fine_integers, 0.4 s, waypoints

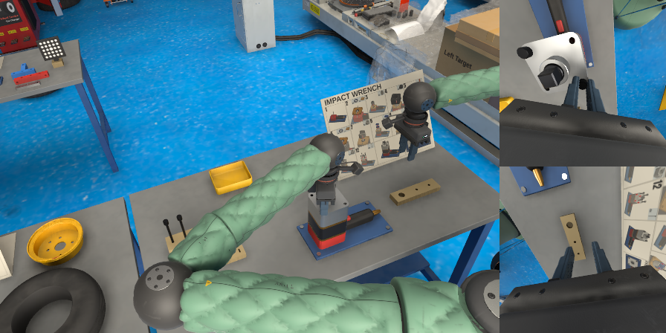R 611 -196 171, 0 0 -100, 98 -19 0, 34. L 571 175 189, 0 0 -100, -80 60 0, 15. Camera 3 675 1035, 66 -33 -67, -52 -85 -9
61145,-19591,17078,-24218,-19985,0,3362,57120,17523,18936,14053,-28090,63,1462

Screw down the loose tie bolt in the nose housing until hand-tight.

61133,-19527,17075,-24225,-19992,24,3362,57235,17647,18915,529,-31469,17,642
